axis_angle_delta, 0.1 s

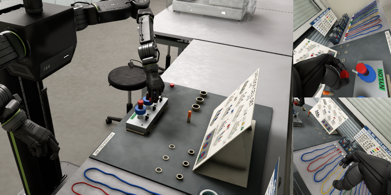R 362 -370 1026, 0 0 -100, 97 26 0, 42, tips 13 12 105, 20 66 105, 5 67 105, -8 33 55, -18 33 50. L 473 149 938, 1 0 -100, -71 71 -1, 17, tips 14 -24 104, 20 -54 105, 6 -54 105, -8 -34 48, -18 -34 43. Base. Camera 858 -802 1602, -33 77 -54, 91 41 3

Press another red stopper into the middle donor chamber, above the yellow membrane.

right position: 0.0 0.0 0.0; rotation: -0.88 -0.47 -0.09 0.1; gripper: 4.2; thumb: 0.0 0.1 0.0; index: 0.0 0.0 0.0; middle: 0.0 0.0 0.0; ring: 0.0 0.0 -0.1; little: 0.0 0.0 0.0
left position: -3.9 4.7 1.1; rotation: 0.13 0.97 -0.19 0.7; gripper: 0.2; thumb: 0.3 -2.8 -1.2; index: -0.2 1.3 -0.5; middle: -0.2 1.3 -0.6; ring: 0.0 0.0 0.0; little: 0.0 0.0 0.0
base: 0.0 0.0 0.0
